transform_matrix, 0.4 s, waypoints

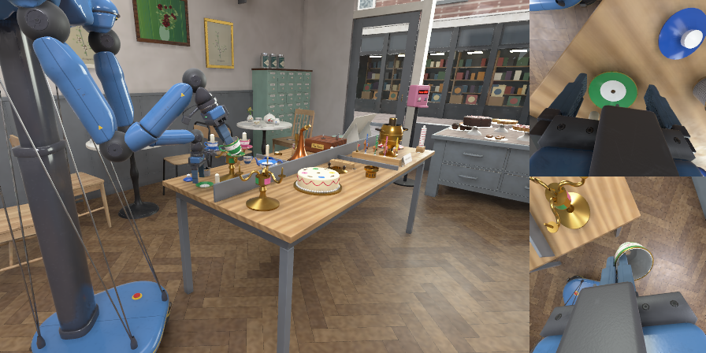R 554 -132 348, 45 8 -89, 40 -91 12, 7. L 400 387 46, 0 0 -100, 24 97 0, 94. Base. Camera 540 -1164 555, 13 94 -31, 99 -14 1
right matrix: 0.802 0.397 0.447 0.554 0.408 -0.910 0.077 -0.132 0.437 0.121 -0.891 0.348; gripper: 0.007
left matrix: -0.972 0.236 -0.003 0.400 0.236 0.972 0.000 0.387 0.003 -0.001 -1.000 0.046; gripper: 0.094
base: 0.000 0.000 0.000

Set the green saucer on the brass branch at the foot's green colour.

left matrix: -0.972 0.236 0.000 0.398 0.236 0.972 0.002 0.384 0.000 0.002 -1.000 0.018
